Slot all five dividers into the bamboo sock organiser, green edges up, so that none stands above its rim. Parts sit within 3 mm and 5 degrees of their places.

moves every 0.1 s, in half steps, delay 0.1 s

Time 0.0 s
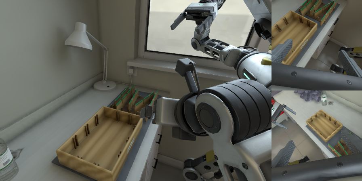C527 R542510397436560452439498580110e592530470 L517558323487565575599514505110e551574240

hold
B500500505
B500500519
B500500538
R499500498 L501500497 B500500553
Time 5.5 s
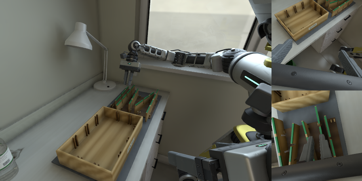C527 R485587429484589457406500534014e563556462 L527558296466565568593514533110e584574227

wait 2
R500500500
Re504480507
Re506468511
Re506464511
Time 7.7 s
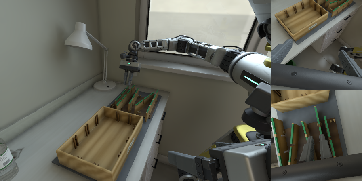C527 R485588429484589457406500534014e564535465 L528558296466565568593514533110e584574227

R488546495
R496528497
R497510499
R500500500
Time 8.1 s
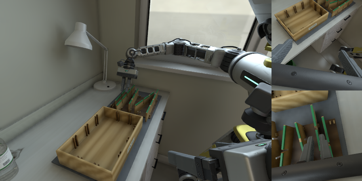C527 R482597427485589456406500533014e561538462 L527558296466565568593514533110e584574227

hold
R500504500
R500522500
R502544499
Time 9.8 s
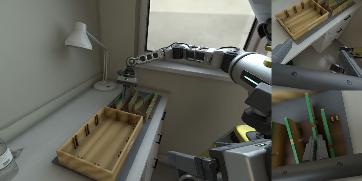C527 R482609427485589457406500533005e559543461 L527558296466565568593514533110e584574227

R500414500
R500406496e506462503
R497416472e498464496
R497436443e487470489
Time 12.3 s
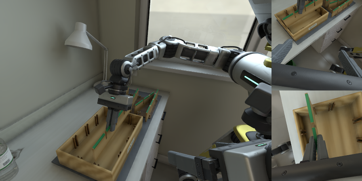C527 R476590343485591460406500535005e533530417 L527558296466565568593514533110e584574227

R501520502
R498516496
R498510492
R500508496496500502500
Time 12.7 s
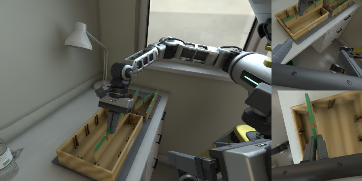C527 R476593343485591461407500535005e532532417 L527558296466565568593514533110e584574227

R501514502492500502500
R502528504
R501542502496500502500
R501550502
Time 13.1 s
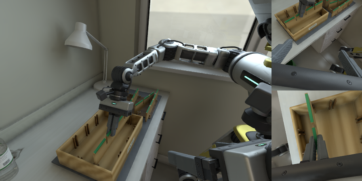C527 R476597343484589457406500535005e532534419 L527558296466565568593514533110e584574227

R498548501
R500540500
R500530500
R500516500
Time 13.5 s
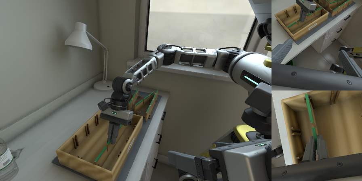C527 R476607343484589457406500535005e532540418 L527558296466565568593514533110e584574227

hold
hold
R501502502500500500510
R501502502500500500509
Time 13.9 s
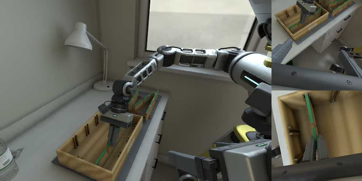C527 R476609343483589457406500535005e532541418 L527558296466565568593514533110e584574227

R500494500
R499464498
R499432503
R499418516
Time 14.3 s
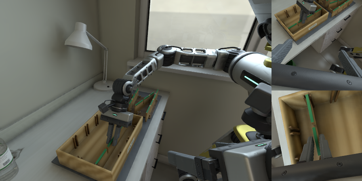C527 R476606343483589457406500535014e532540418 L527558296466565568593514533110e584574227

R501424536
R500454565499498498500
R502482589e523488565
R502498603500498500500
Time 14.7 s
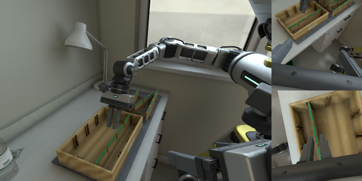C527 R476591350484589457406500535014e535532426 L527558296466565568593514533110e584574227

R502502603
R502504603500498500500
R501504601
R502502603
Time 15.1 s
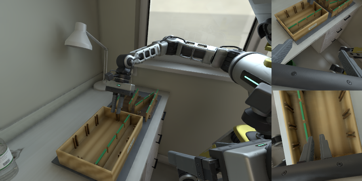C527 R477591372484589456406499534014e542533441 L527558296466565568593514533110e584574227

R502502603502498499500
R502502603
R501502601500498500500
R501502601
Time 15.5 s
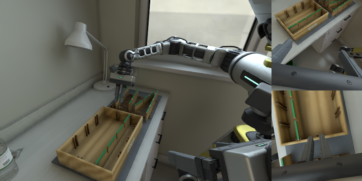C527 R478592394485589457406500533014e549535452 L527558296466565568593514533110e584574227

R501502601499498498500e527500526
R499502602
R499502602500498500500
R502506603
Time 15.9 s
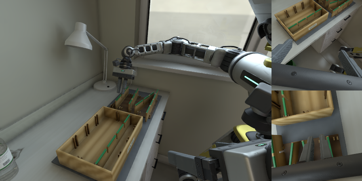C527 R478592416485588456405500532014e555536458 L527558296466565568593514533110e584574227

R504508597
R501518572
R501526540
R499520516
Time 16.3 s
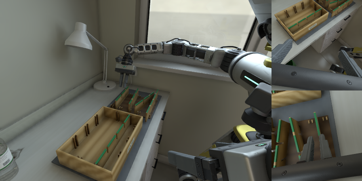C527 R479594436486588455405500531014e558539460 L527558296466565568593514533110e584574227

hold
hold
hold
hold
R499524498500498500500
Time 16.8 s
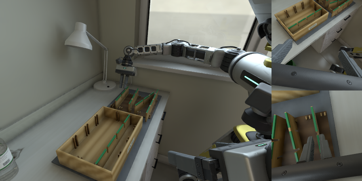C527 R478597438486588456405500531014e558540460 L527558296466565568593514533110e584574227

R499548498
R499560498
R500554500
R500534500
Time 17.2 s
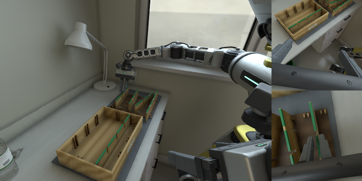C527 R478605438486589456405500530014e557543459 L527558296466565568593514533110e584574227

hold
R500500500
hold
R500500500500500500486
hold
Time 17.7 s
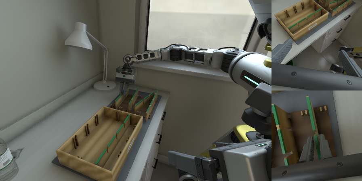C527 R478609438486588456405500530014e557545459 L527558296466565568593514533110e584574227

hold
hold
R500496500
R500472500
R500442500
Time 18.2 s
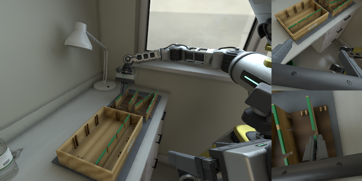C527 R478609438486588456405500530005e557545459 L527558296466565568593514533110e584574227

R500414500
R500404496500502500500
R497416477500510500500e507456505
R492436455502520499500
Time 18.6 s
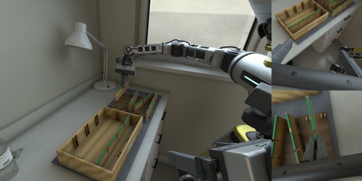C527 R478593437485588456405500531005e558539460 L527558296466565568593514533110e584574227

R488466434502530499500
R486490422499536498500
R485502415499540498500
R485502415500540500500
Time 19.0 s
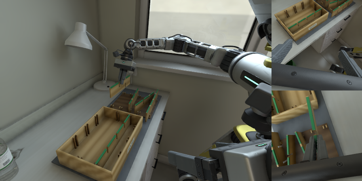C527 R476585425478589460413500549005e559533460 L527558296466565568593514533110e584574227

R486502417500540500500
R486502417499540498500
R484502418501540497500
R484502418502540499500
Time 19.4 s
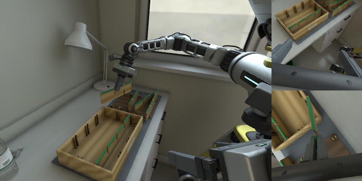C527 R473585407468589468431501572005e555529456 L527558296466565568593514533110e584574227

R486502417500540500500e460468446
R489502418499540498500
R489502418499540498500
R487504419499540498500
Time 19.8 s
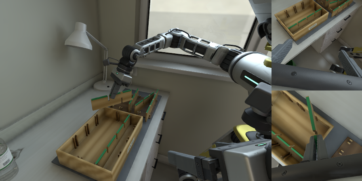C527 R469585389461590479454501589005e546523445 L527558296466565568593514533110e584574227

R487502419500540500500
R487502419502540499500
R489500418501540497500
R489502418499540498500
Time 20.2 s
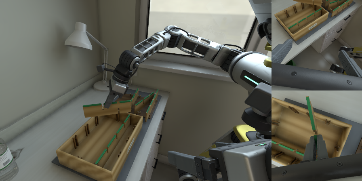C527 R466586371457590492482500598005e538520427 L527558296466565568593514533110e584574227

R489502418500540500500
R489502418500540500500
R489504418500540500500
R490504421502538499500
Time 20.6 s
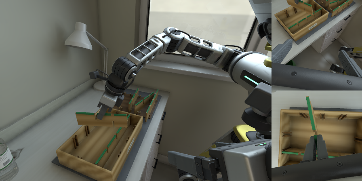C527 R464587354458591505512500599005e533522405 L527558296466565568593514533110e584574227

R494510437502528499500
R497512459500518500500
R495510482498510501500
hold
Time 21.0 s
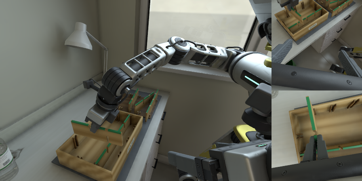C527 R462589340461591514533499594005e534528384 L527558296466565568593514533110e584574227

hold
hold
R498512501
R498524501
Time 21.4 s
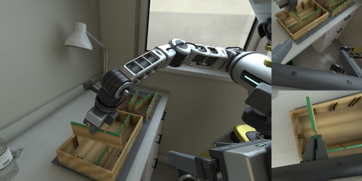C527 R462589340461591514534500594005e534529383 L527558296466565568593514533110e584574227

R496522502
R493512504501500502500
R496510500503500505500
R501516497505500509500
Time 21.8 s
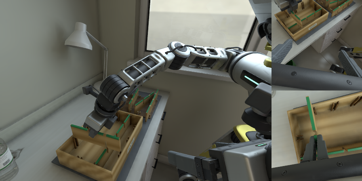C527 R461593340460591515534500594005e534532382 L527558296466565568593514533110e584574227

R502530499504500507500
R503542501
R503550501498500501500
R502550499
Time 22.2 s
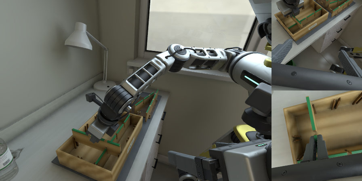C527 R462600340457589517535499594005e534534382 L527558296466565568593514533110e584574227

R500542500
R500530500
R500514500
hold
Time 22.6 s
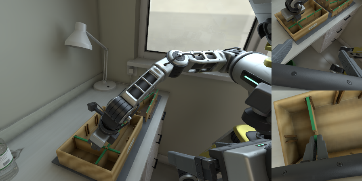C527 R462608340456588516535500594005e533539381 L527558296466565568593514533110e584574227

hold
R500502500500500500510
R500502500500500500509
hold
hold
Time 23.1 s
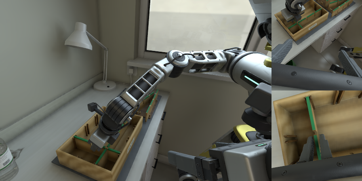C527 R462609340456588516535500594015e534539381 L527558296466565568593514533110e584574227

R500482500
R500448500
R504422507502496499500
R513418520502490499500
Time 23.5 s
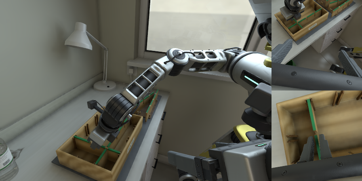C527 R462604340456588516535500594014e533536382 L527558296466565568593514533110e584574227

R522438543501482497500
R534470566502474495500e497450610
R544494579501466493500e502466623
R547502581501464493500
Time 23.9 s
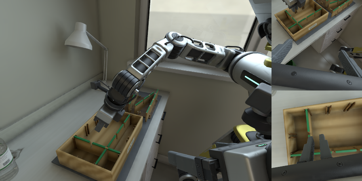C527 R466591348456589512522498597014e532524398 L527558296466565568593514533110e584574227

R548504583501464493500
R550504582503464494500
R548504583503464494500
R547504581503466492500
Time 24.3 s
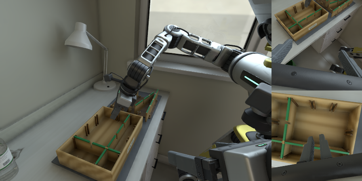C527 R477591366458591501496497600014e537519423 L527558296466565568593514533110e584574227

R547504581503466492500
R549504580503464492500
R549504580501464493500
R548504583502464495500e564508579
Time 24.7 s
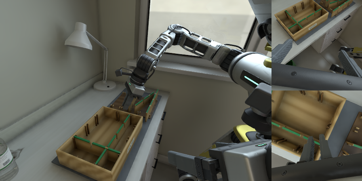C527 R487592383464593492470496595014e547519444 L527558296466565568593514533110e584574227

R548504583503464494500
R547502581503464494500
R548502583503466492500
R548502583501464493500
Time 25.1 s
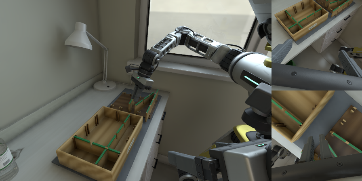C527 R498593401470594485446497584014e561522460 L527558296466565568593514533110e584574227

R550504582502464495500
R550506582503464494500
R542514571503470494500
R527524547503480496500
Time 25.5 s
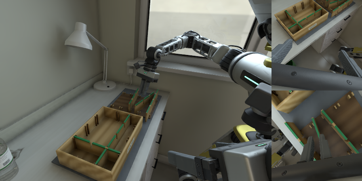C527 R508593418479596479426499567014e578529471 L527558296466565568593514533110e584574227

R515524524501488497500
R505514509
hold
hold
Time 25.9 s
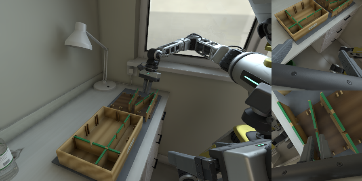C527 R512597425484596478419500559014e583532473 L527558296466565568593514533110e584574227

hold
R499524498
R499548498e489500497
R499560498e486502496
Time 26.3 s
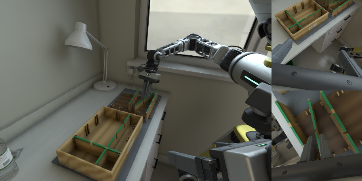C527 R512601425484596478419500559014e582532473 L528558296466565568593514533110e584574227

R497552499e490514498
R500534500
hold
R500500500
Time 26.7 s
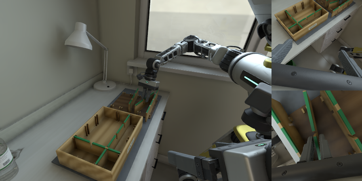C527 R512610425484596478419500559014e580534472 L527558296466565568593514533110e584574227

hold
R500500500500500500486
hold
hold
hold
